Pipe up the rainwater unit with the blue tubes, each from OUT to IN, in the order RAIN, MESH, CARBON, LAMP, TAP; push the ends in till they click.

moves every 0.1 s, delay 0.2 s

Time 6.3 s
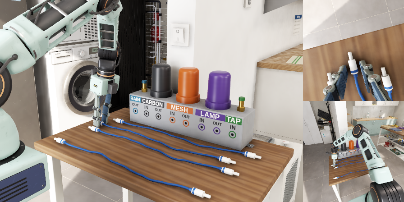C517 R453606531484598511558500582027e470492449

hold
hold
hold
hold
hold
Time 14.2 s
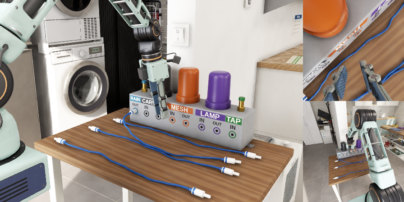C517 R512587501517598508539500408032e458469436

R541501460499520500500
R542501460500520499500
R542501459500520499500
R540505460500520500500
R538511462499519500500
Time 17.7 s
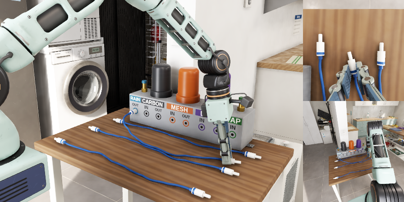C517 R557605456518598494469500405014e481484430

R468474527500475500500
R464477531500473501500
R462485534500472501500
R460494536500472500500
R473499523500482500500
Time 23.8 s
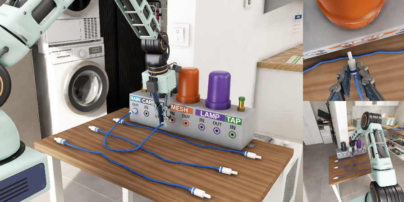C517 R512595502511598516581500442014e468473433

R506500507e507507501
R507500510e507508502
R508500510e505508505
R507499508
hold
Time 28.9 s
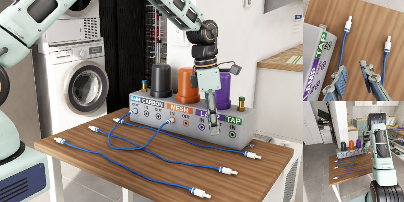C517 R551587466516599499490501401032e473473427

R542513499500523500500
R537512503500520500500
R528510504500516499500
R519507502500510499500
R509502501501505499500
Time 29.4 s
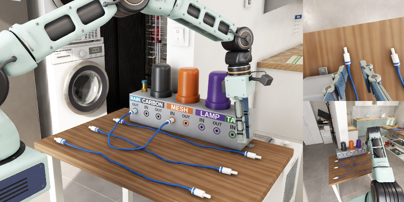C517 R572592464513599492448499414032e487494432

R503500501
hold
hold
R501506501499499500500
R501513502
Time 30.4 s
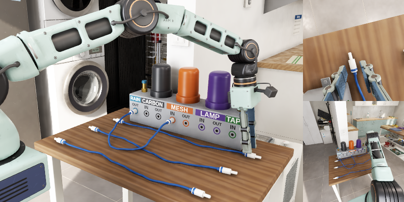C517 R576601465513599491444499417032e492506434

R500510500
R500506500
hold
R500502500500500500490
R500502500500500500490
R500502500500500500490
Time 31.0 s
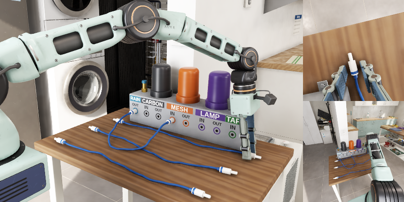C517 R576606465513599491444500417032e493510434

R500502500500500500473
R500502500
hold
hold
hold
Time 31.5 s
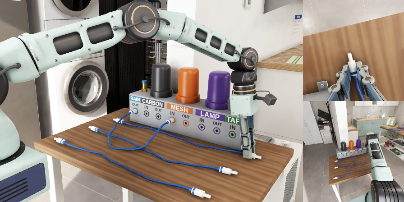C517 R576606465513599491444500417015e493510434

hold
hold
R496494499500497500500
R491486498500492500500
R480476502500485499500
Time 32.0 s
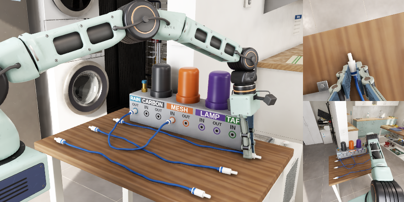C517 R576606465513599491444500417014e493510434

R468473507500479500500
R460474510500474500500e476449490
R455478511500472501500
R451486510499472501500
R448494510499471501500
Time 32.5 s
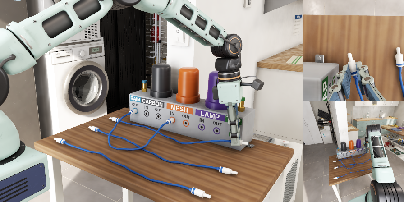C517 R563595467516599496473501404014e483488432

R447498510499471501500
R447498510500472501500
R447497511500472501500
R450498512500472501500
R464502520500471501500
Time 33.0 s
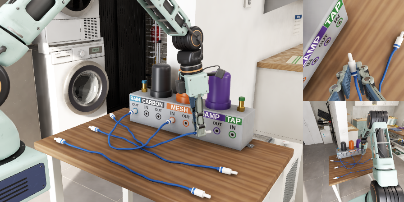C517 R536591472516599504526500404014e470469425

R482508529499472501500
R499512536499474501500
R509512537500477501500
R511508529501484500500
R510505520501492500500
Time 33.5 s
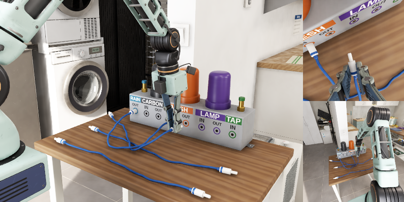C517 R520593485512599510571499430014e469469425

R505501510
hold
R500499500501500499500
hold
hold
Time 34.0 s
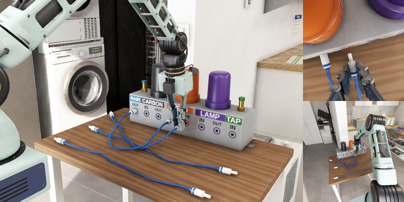C517 R524596494509599512581500442014e474475429

R503501503
R505501506499500501500
R506501508
R506500508
R507500509
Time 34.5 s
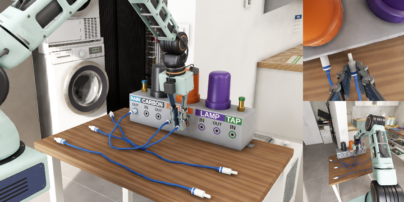C517 R525596495509599512581500442014e475477430

R508500511
R508501511
hold
hold
R506500508502500499500
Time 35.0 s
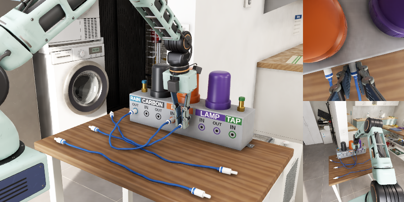C517 R528596499508599511581500442014e477480432

R510499513503500498500
R513498517504500497500
R515498521505501496500
R514497520
R513497518
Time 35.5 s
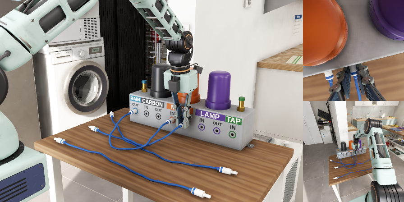C517 R529596500508599512581500442014e477482433

R509498512504500497500
R504499506503500497500
R501500501502500498500
R498500497
R497500496
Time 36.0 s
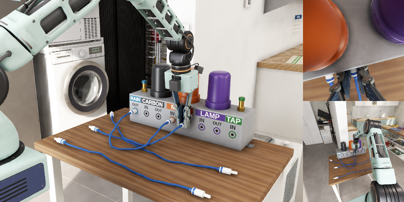C517 R529596501508599511581500441014e477482433

hold
hold
R500499500500500500500
hold
hold
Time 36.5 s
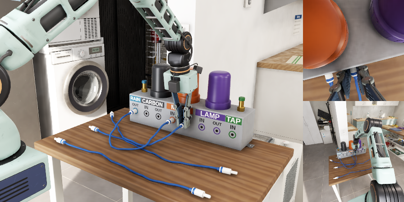C517 R529596500510599513581500441014e477480432

R499499499
R500500500
hold
hold
hold
R500500500500500500518
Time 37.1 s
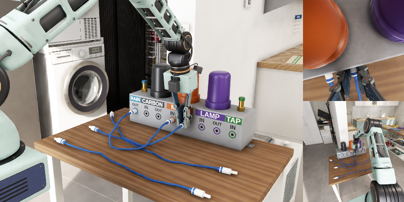C517 R529596500509599513581500441014e477481433

hold
hold
hold
hold
R498495497
R494488494
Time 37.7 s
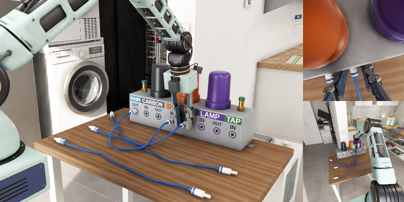C517 R529596501509599513581500441032e477481433

R485484496500497500500
R474485501500493501500
R463487508500490500500
R453489514500488500500
R449493521500486500500
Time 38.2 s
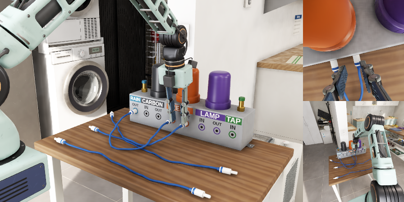C517 R523590499508599514584500445032e473475430

R452498528500486500500
R454500532500486500500
R454500534500486500500
R454500533501487500500
R454500534501487501500
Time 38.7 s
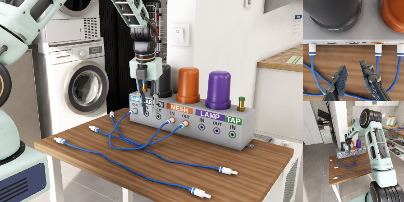C517 R497587511506599516595500468032e463470433

R454500534501486501500
R455500534501486500500
R461504538501487500500
R470509544501487500500
R481513544501488500500
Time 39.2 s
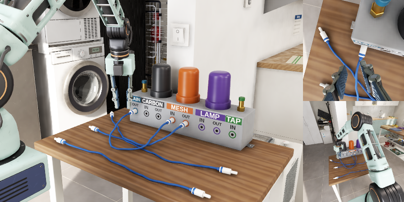C517 R472587529501598517600500493032e457474443

R486513541501489500500
R490510532501491500500
R493507523501494500500
R496504513501497500500
R499502505
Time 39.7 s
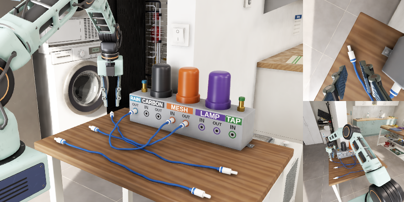C517 R461593550497598518599500514032e454490458

hold
hold
R501506500
R501513499501500500500
R502518499
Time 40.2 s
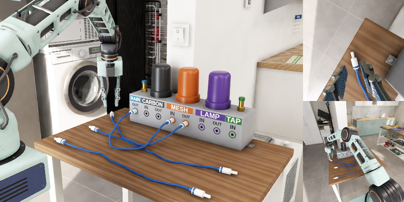C517 R460594554497598518599500517032e453493460

R502517499501501500500
R501516499
R500514499
R500512500
R500510500
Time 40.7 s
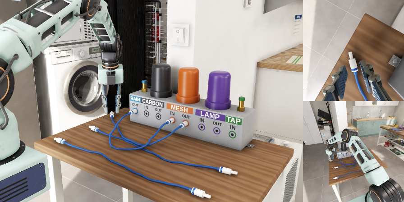C517 R461602553497598519599500516032e454496461

R500506500
hold
hold
R500502500500500500490
R500502500500500500490
R500502500500500500490
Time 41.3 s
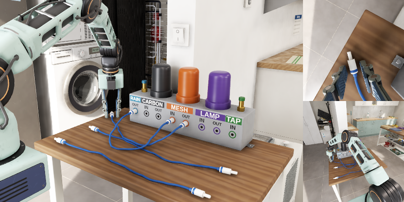C517 R461606553497598520599500516032e455498462

R500502500500500500474
hold
hold
hold
hold
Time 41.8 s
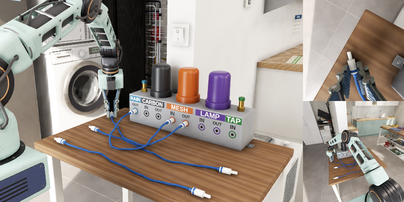C517 R461606553497598520599500516015e455498462

hold
hold
R500494496499502500500
R500485492499505500500
R505475485500510500500e502475485
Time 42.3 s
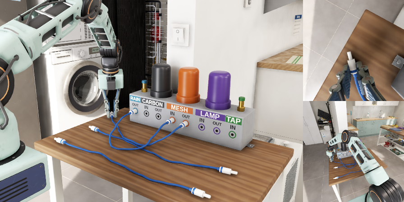C517 R461606553497598520599500516014e455498462

R513472476500514500500e503468479
R519474466499518501500e501463475
R521478459499520501500
R522487452499521500500
R523493448499522500500
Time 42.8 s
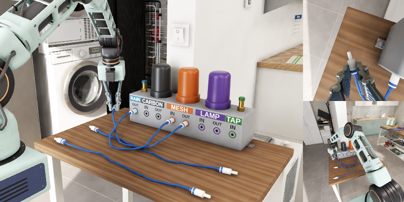C517 R465595543501598520600500495014e455484453

R523498449499522500500
R524500456498521501500
R528508477498518501500
R530515498499515500500
R524514509499511500500
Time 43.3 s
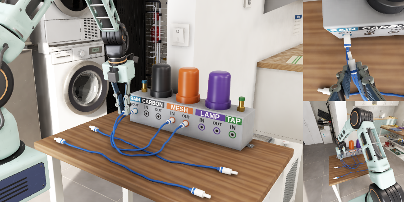C517 R478591517508598518590500456014e453468439

R516507510500506499500
R508501507
hold
hold
hold
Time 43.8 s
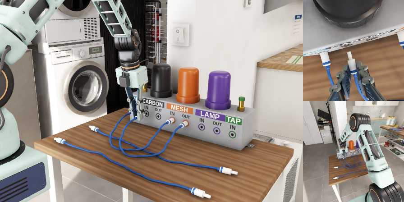C517 R489596519511598515581500441014e456474444

R502500503500500501500
R505500506
R506500507
R505500508
R506500509
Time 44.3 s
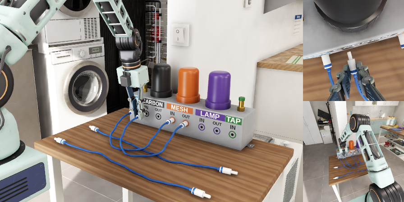C517 R490595520510598515581500441014e457475444

R507500510
R506500508
hold
R505500507
hold
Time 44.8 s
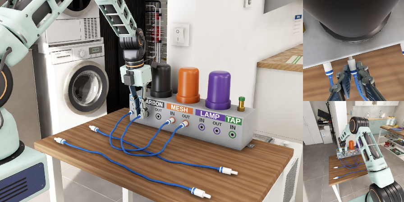C517 R492595523510599514581500441014e458478446

R503500505
R506499508502500499500
R510499513503500498500
R513498518504500497500
R516497521
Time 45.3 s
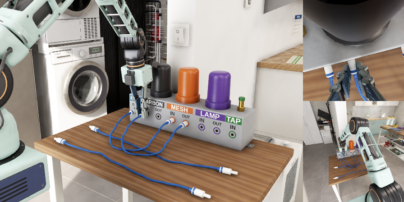C517 R492595524510599514581500441014e458478447

R516497522506500496500
R515496519506500496500
R508497511505500497500
R504498505504500498500
R500498500503500499500
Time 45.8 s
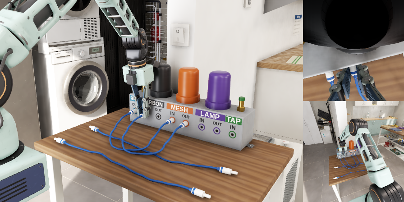C517 R494596526510599513581500441014e459481448

R497499496502500499500
R497499495
hold
hold
R500499499
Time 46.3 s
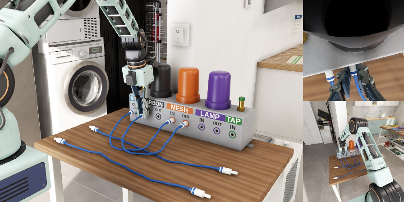C517 R494596526511598515581500442014e458478447

R499499499500500500500
hold
R499499499
R500499500
hold
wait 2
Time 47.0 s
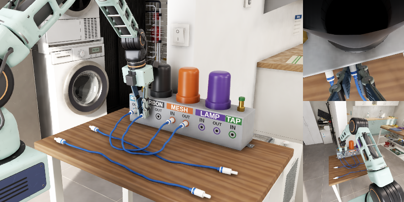C517 R494596526511598515581500442014e458479447

R500500500
hold
hold
hold
hold
R500500500500500500518
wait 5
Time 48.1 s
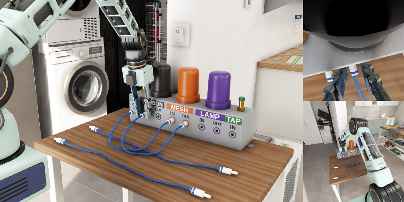C517 R494596526511598515581500442032e459479447

R498496498
R494489494499500500500
R490484491499496500500
R486483492500488500500
R482486494500480500500
R475489495500474500500
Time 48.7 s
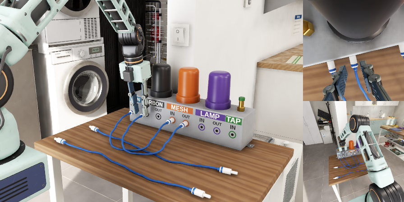C517 R490591523510598515584500445032e457475445

R469493494500471500500
R467496494500470500500
R467499494500470501500
R468500494500471501500
R467501494500471500500
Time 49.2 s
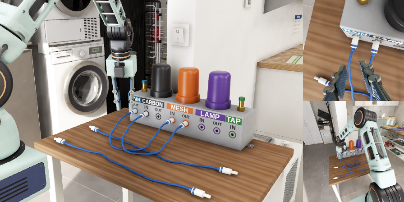C517 R476587520502598519600500493032e457469437

R467501494500471500500
R468504494500471500500
R471510494500471501500
R474514495500473501500
R480514497500478500500
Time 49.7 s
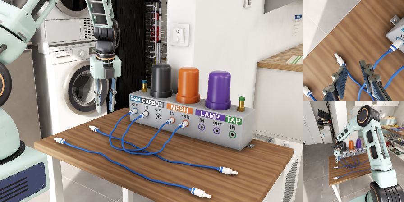C517 R458588516492598517589499546032e460467433

R486510497500485500500
R493506498500493500500
R498501500500498501500
R500500500
hold
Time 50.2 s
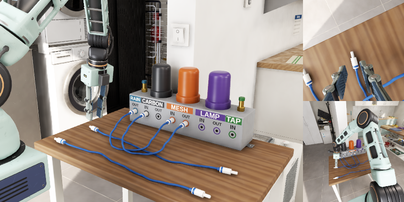C517 R450593515487598514571500570032e463471436

R500503500
R500510500
R501516500
R502518500
R502518500500501499500
